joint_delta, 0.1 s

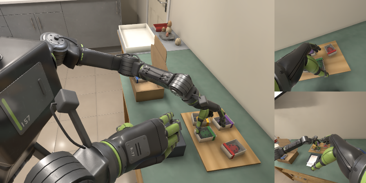R joints 62 46 -37 121 -97 58 -122, 439 -44 1198, -12 78 -62, 93 31 21, 96, tips 15 -12 123, 21 106 124, 4 106 125, -13 107 122, -28 104 102. L joints 58 34 -53 85 29 -73 78, 652 203 952, 22 -27 -94, -85 -52 -5, 91, tips 14 6 124, 24 -100 125, 6 -100 125, -10 -40 66, -21 -39 59. Torso joints 448. Base. Camera 484 -311 1516, -18 75 -64, 97 23 0

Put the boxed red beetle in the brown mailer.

R501500500500501501501500 L523442503357506611483500t500500500i500500500m500500500r500500500l501500499 T499 B500500500
